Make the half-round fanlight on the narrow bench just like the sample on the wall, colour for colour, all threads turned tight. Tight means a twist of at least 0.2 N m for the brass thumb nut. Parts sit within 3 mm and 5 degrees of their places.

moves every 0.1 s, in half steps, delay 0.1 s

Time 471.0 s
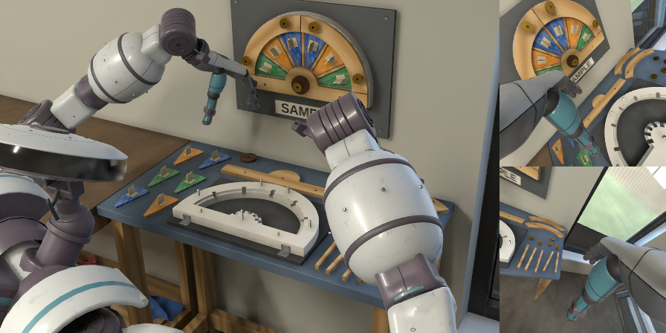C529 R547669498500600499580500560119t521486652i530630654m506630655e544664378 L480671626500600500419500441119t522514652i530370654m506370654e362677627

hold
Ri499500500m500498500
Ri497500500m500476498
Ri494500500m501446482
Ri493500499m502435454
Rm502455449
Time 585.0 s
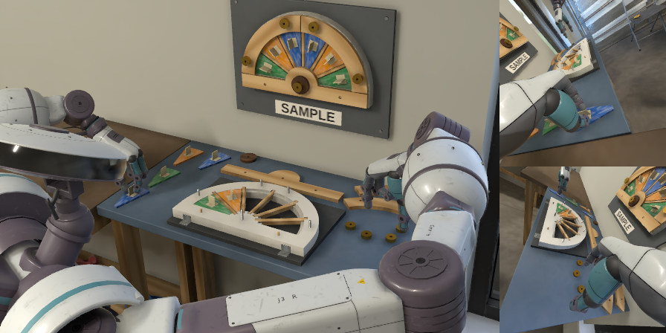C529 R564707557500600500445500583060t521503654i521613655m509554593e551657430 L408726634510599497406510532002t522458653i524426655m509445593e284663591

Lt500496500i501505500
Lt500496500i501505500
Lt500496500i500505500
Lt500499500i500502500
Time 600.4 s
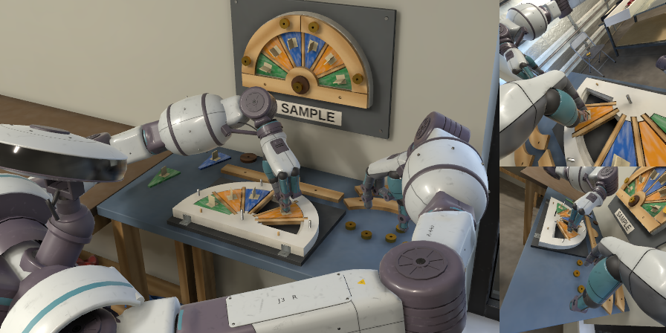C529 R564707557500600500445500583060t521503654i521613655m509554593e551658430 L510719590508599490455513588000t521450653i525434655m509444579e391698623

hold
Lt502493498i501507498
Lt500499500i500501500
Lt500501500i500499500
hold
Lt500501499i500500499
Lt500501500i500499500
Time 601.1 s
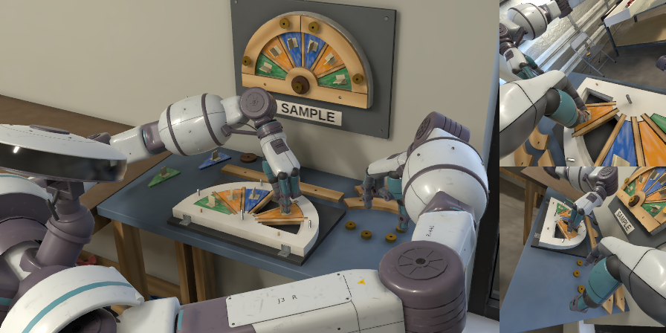C529 R564707557500600500445500583060t521503654i521613655m509554593e551658430 L510719590508599490455513588000t521452653i525432655m509444579e391698623

Lt500505500i499495500m500500501
Lt501508500i499491499m500501506
Lt501506500i499494500m500502509
Lm500501505
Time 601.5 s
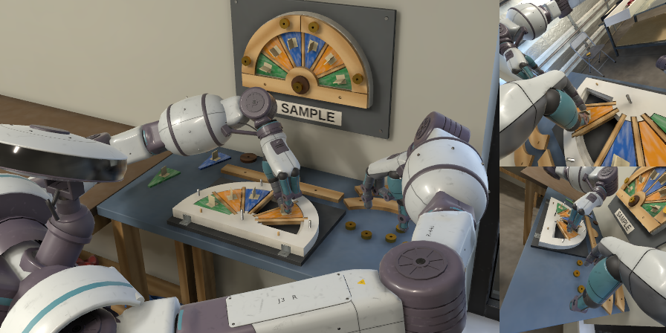C529 R564707557500600500445500583060t521503654i521613655m509554593e551658430 L510719590508599490455513588002t521458653i524426655m509445583e391698623

Lm500502505
Lm500501504
L500488500m500501504
L500466500m500500503e504480502
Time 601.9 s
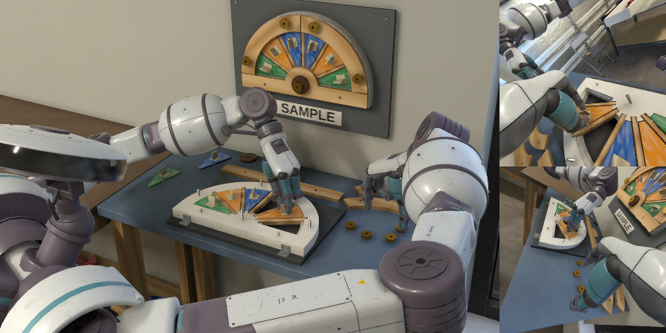C529 R564707557500600500445500583060t521503654i521613655m509554593e551658430 L510719590508599490455513588004t521460653i524424655m509447590e391698623

L483452513500496500500m500499502e483472507
L451454539500488500500e445474512
L421470564500480502500m500499501e405480515
L404486579498476502500
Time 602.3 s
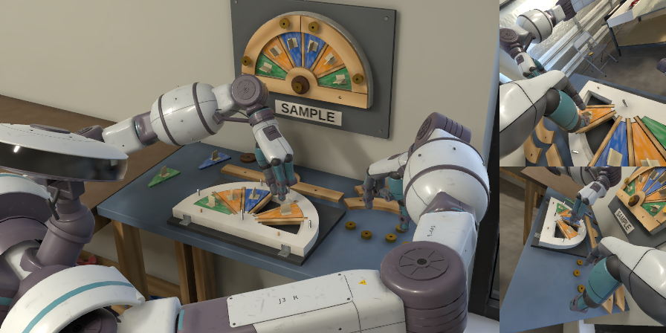C529 R564707557500600500445500583060t521503654i521613655m509554593e551657430 L504710595509599491450512586004t521460653i524424655m509446592e387694625

L398498583498474502500
L396504583500472502500
L398502583500472502500e374478493
L398502583500474502500e381474487
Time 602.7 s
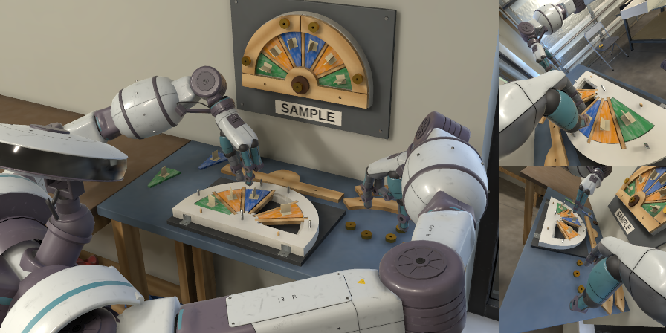C529 R564707558500600500445500583060t521503654i521613655m509554593e551658430 L484710612509599492434512574004t521460653i524424655m509446593e362691626

L398502585500474502500e387472482
L398504583500474502500
L398502583500474502500
L398502583500474502500
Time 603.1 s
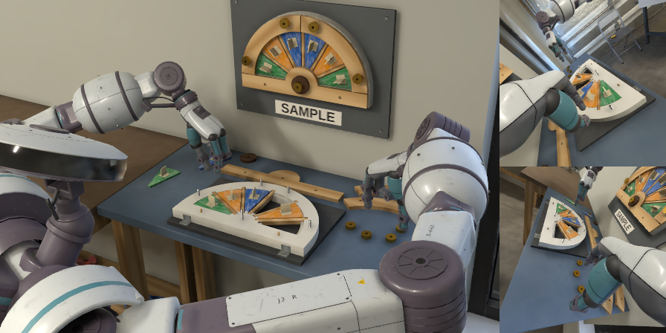C529 R564707557500600500445500583060t521503654i521613655m509554593e551658430 L463710629510599494421512561004t521460653i524424655m509446593e338686623

L398502583500474502500
L398502583500474502500
L404504579500474502500
L415510572502476502500
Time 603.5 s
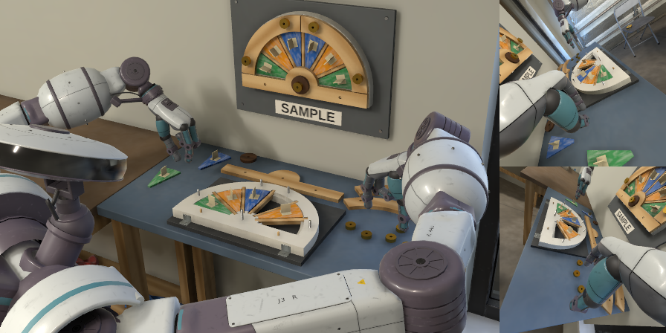C529 R564707557500600500445500583060t521503654i521613655m509554593e551658430 L442710647510599495411511545004t521460653i524424655m509446593e319680616

L430520559502482502500
L451532541500488502500
L470536524500492502500
L487534511
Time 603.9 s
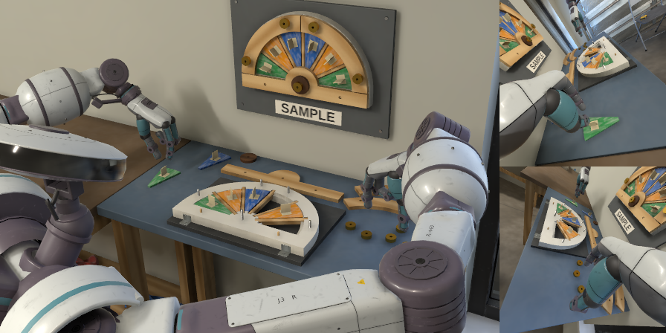C529 R564706557500600500445500583060t521503654i521613655m509554593e551658430 L429715658510599496406511534004t521460653i524424655m509446593e309675611

L498522502
L500510500
hold
L500500500
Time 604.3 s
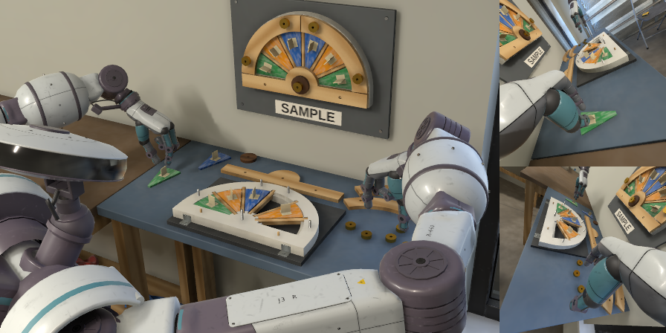C529 R564707557500600500445500583060t521503654i521613655m509554593e551658430 L428719658509599497406510533004t521460653i524424655m509446593e307675610

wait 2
L500514500500498498500
L500528500
L500532500
L500524500
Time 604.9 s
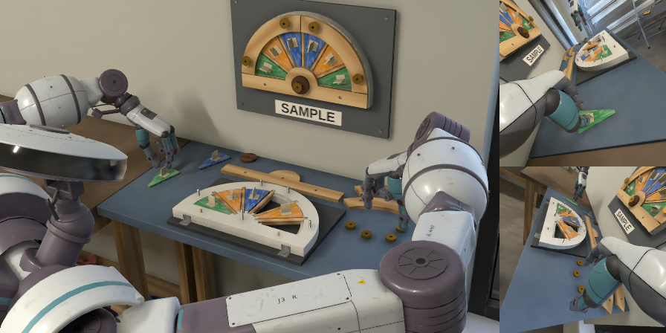C529 R564707557500600500445500583060t521503654i521613655m509554593e551658430 L428723658510599497406511532004t521460653i524424655m509446593e307675610

L500518500
L500512500
L500506500
hold
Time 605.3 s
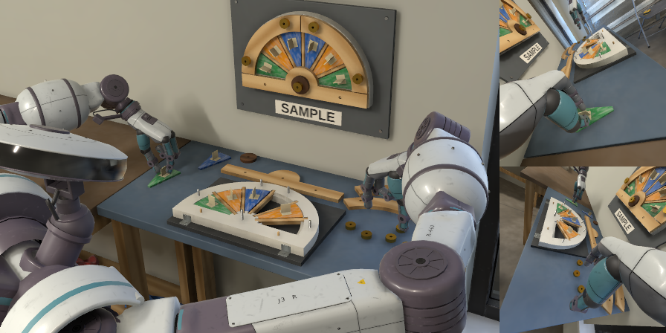C529 R564707557500600500445500583060t521503654i521613655m509554593e551658430 L428726658510599497406511532004t521460653i524424655m509446593e307675610

hold
Lt500497500i501505500
Lt500495500i501506500
Li501507500
Lt500496500i501507500
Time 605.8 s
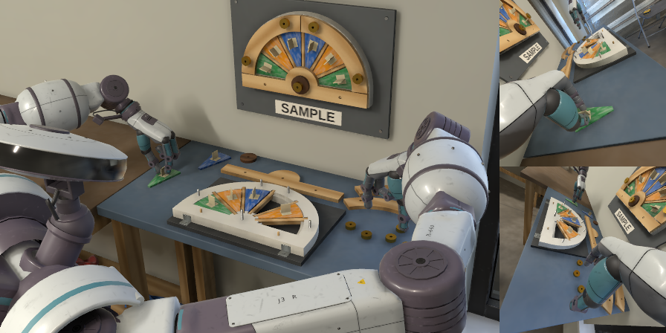C529 R564707557500600500445500583060t521503654i521613655m509554593e551658430 L428726658510599497406511532000t522456653i524429655m509446593e307675610

Lt500496500
Lt500496500
Lt500500499
Lt500495498i501507498m500500499
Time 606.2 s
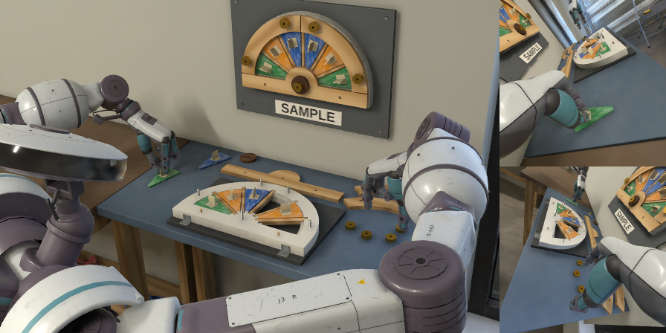C529 R564707557500600500445500583060t521503654i521613655m509554593e551658430 L428726658510599497406511532000t522453654i525433656m509446593e307675609

Lt501490497i502513496m500501496
Lt501486495i502515494
Lm500500496
L500488500t502485495i503514495m500500496
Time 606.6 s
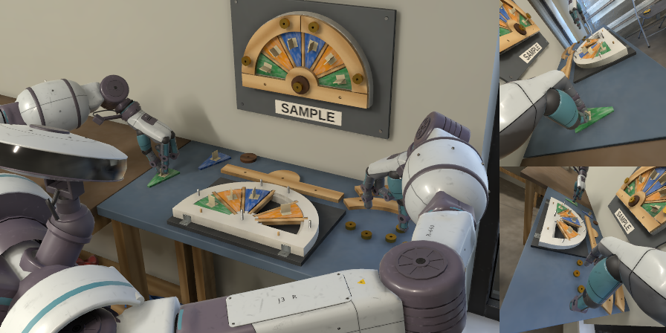C529 R564707557500600500445500583060t521503654i521613655m509554593e551658430 L428726658510599497406511532000t521452653i525436655m509447589e307675610

L500464500m500500496
L509438493500504500500t502486496m500500496
L522416480500510500500
L541420459500518500500m500500496
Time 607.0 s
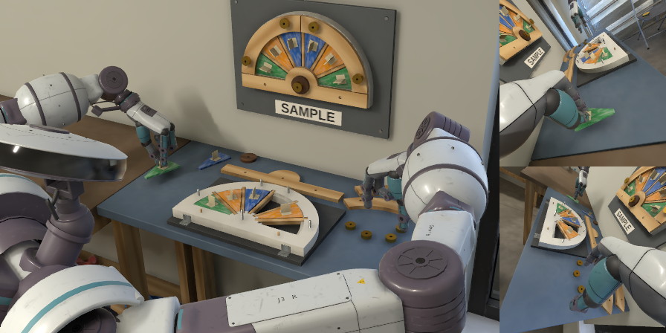C529 R564706557500600500445501583060t521503654i521613655m509554593e551658430 L429718657510599497407511534000t522452653i527436655m509446584e307675610

L563442438500528500500e552520530
L578472423500536500500e568524535
L584488418500538500500m500499498e581530538
L584500418498538502500e588534536
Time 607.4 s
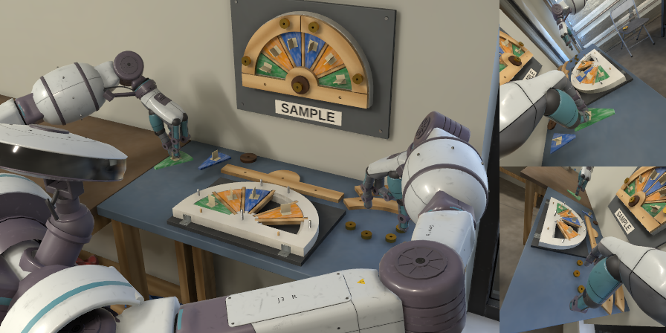C529 R564706557500600500445501583060t521503654i521613655m509554593e551657430 L442707644510599495416511552000t522452653i527436655m509446580e317678615

L584502418498538502500e594528535
L584500416498540500500
L584500416498540500500
L584500416498540500500
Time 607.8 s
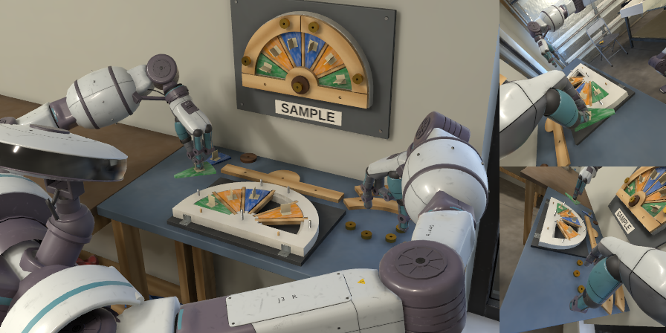C529 R564707557500600499445501583060t521503654i521613655m509554593e551658430 L459707627508599492433511574000t522452653i527436655m509445579e335685622

L586500416500538500500e611526518
L586500416500538500500e615518514
L584500416500538500500t503486495m500499499e620516509
L584500416498538500500e624516503
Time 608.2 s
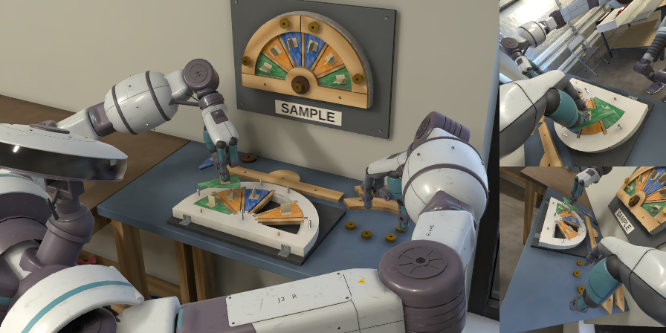C529 R564707557500600499445501583060t521503654i521613655m509554593e551657430 L476707609505599490456511589000t522452653i527436655m509445579e358690626

L584500416498538500500e627512495
L584500416500538500500e629510489
L584500416500538500500e632506482
L582504420500538500500e628504475
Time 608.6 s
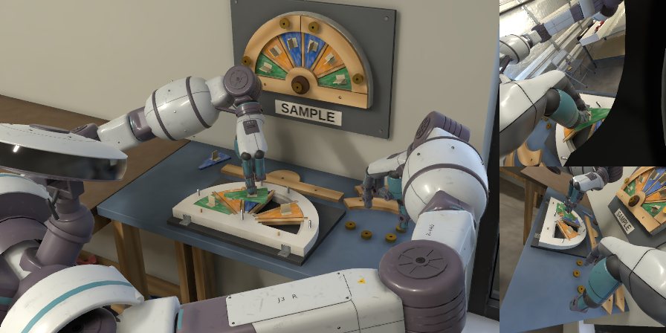C529 R564707557500600499445501583060t521503654i521613655m509554593e551657430 L493707592502599489482511598000t522452653i527436655m509444578e384693625

L578506423502536500500e618502471
L563520434502530500500e596506471
L546532453502520500500
L526538474500512498500
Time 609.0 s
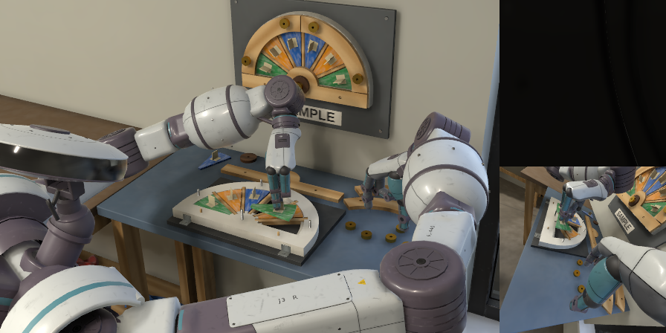C529 R564707557500600500445500583060t521503654i521613655m509554593e551658430 L508710577499599489505511599000t522452653i527436655m509444578e408694619

L511534489
L502522498
hold
hold
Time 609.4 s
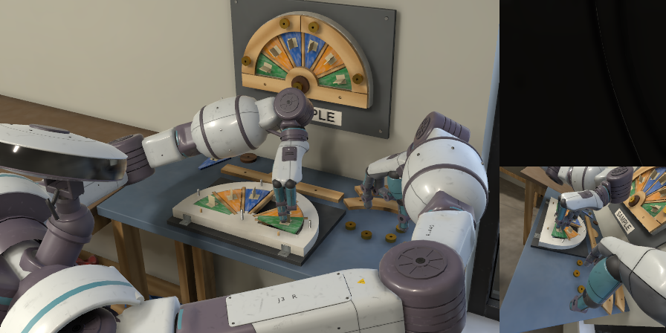C529 R564707558500600500445501583060t521503654i521613655m509554593e551658430 L510716575499599489509511599000t522452653i527436655m509444578e413697617

L500500500
Lt504486495
hold
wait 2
Le495472508
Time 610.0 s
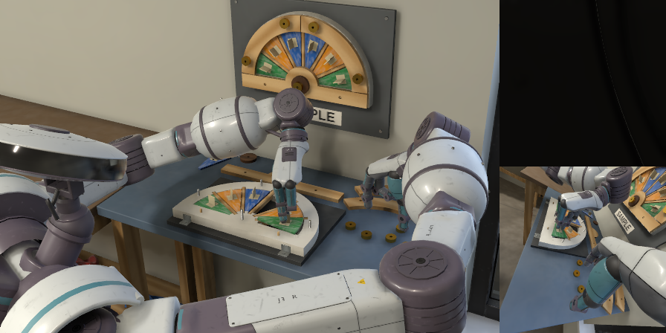C529 R564707557500600500445500583060t521503654i521613655m509554593e551658430 L510716575499599489509511599000t523452653i527436655m509444578e412697617

Le489450513
Le487438515
L500498498e489440511
Le491440509
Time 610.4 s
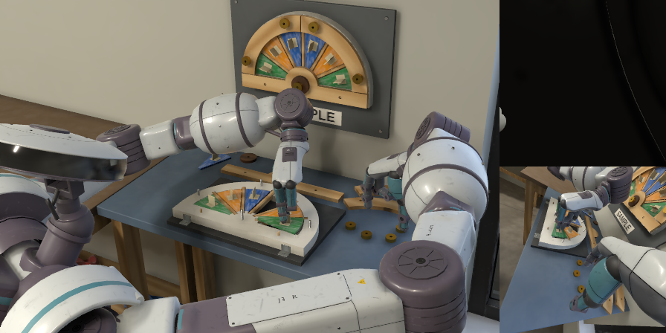C529 R564707557500600500445500583060t521503654i521613655m509554593e551658430 L510716575499599489509511599000t523452653i527436655m509444578e411689619

Le491440507
Le494442506
Le494440504
Le494440502
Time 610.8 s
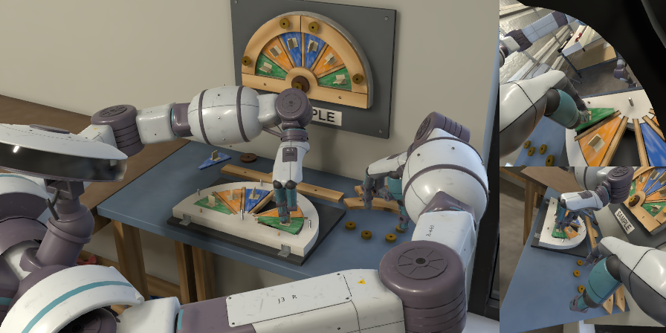C529 R564707557500600500445500583060t521503654i521613655m509554593e551658430 L510716575499599489509511599000t523452653i527436655m509444578e409677621

Le496442500
Le498454498
hold
hold
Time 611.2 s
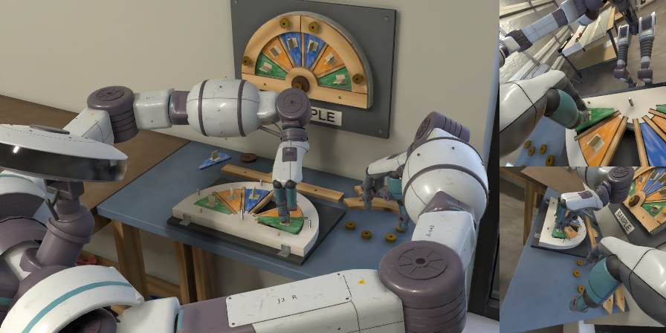C529 R564707557500600500445500583060t521503654i521613655m509554593e551658430 L510716575499599489509511599000t523452653i527436655m509444578e408666621

hold
L500500500
Lt505485495
L500500500498496500500
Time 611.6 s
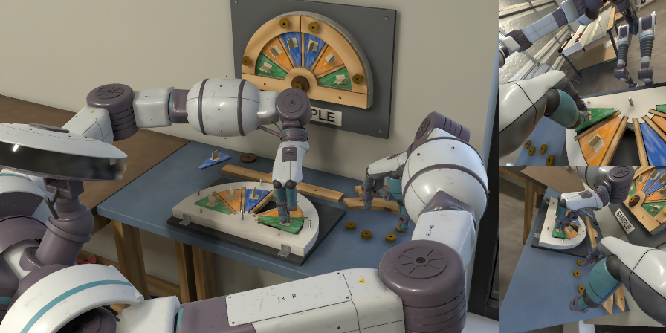C529 R564707557500600500445500583060t521503654i521613655m509554593e551657430 L510716575499599489509511599000t523452653i527436655m509444578e408665621

L502500504494486500500
L502502506492480499500
L502504504
hold
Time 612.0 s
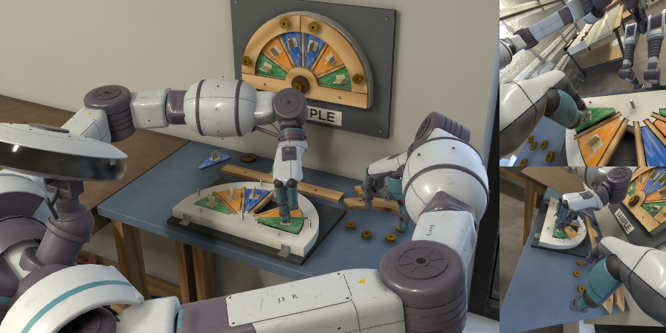C529 R564707557500600500445500583060t521503654i521613655m509554593e551657430 L510716575500599486501514599000t523452653i527436655m509444578e405667622

L502504498
L500506500
L500508500
L500508502
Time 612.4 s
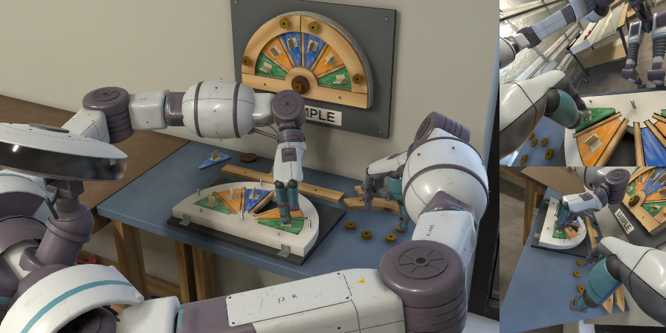C529 R564707557500600500445500583060t521503654i521613655m509554593e551657430 L510717575501599485499515599000t523452653i527436655m509444578e404668622

L500506500
L500504500
hold
hold
Lt503492498i500508498
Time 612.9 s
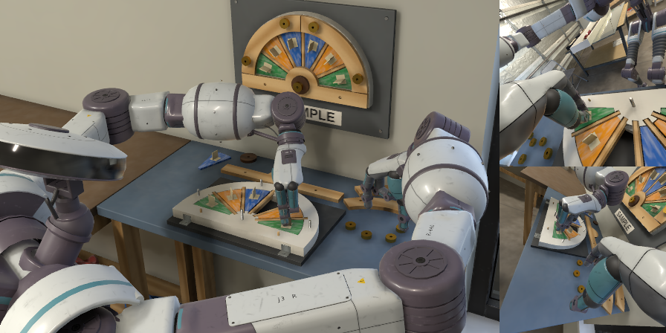C529 R564707557500600500445500583060t521503654i521613655m509554593e551657430 L510719576501599485499515599000t523453653i527436655m509444578e404668622

Lt500499500i500501500
Lt500501500i500499500
hold
Lt501500499i500499500
Lt501500500i500497501
Lt501503500i500493501
L500502500t500508500i498482501m500501506
Lt499509499i496483500m500502509
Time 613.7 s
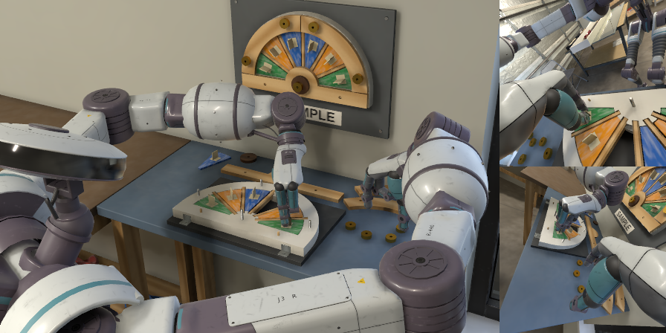C529 R564707557500600500445500583060t521503654i521613655m509554593e551657430 L510719576501599485499515599000t523456653i527433656m509444578e404668622

Lt499505500i497492499m500501510
Li499502499m500500507
Lt499501501m500499505
Li500503499
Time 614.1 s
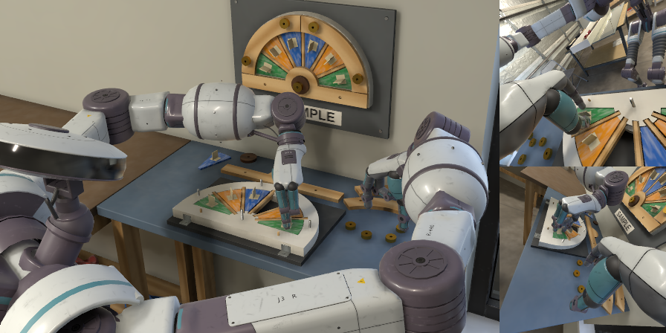C529 R564707557500600500445500583060t521503654i521613655m509554593e551657430 L510719575501599485499515599008t522463653i524423656m509446590e404668622

Lm500500502
L500492500t499498500
L500470502t500496499i500503499e496480500
L491452517500494498500t501491498i501508498m500500497e480474505
L474452552500484496500t500499500i500499500m499500500e449478512
